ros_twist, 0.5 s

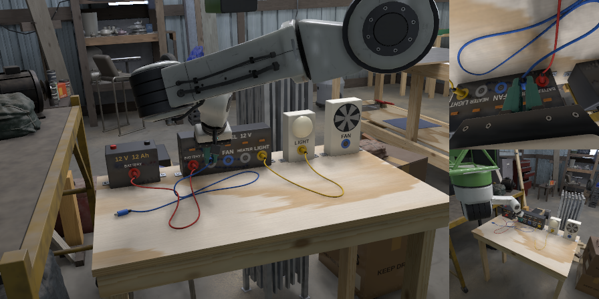R 931 126 901, 50 0 -87, 0 100 0, 12. Base. Camera -174 362 1318, 91 -23 -33, -26 -96 -5

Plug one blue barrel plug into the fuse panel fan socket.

twist: {linear: {x: 0.021, y: -0.117, z: -0.048}, angular: {x: -0.01, y: 0.02, z: -0.03}}
gripper: {position: 0.000}
cmd_vel: {linear: {x: 0.000, y: 0.000}, angular: {z: 0.000}}
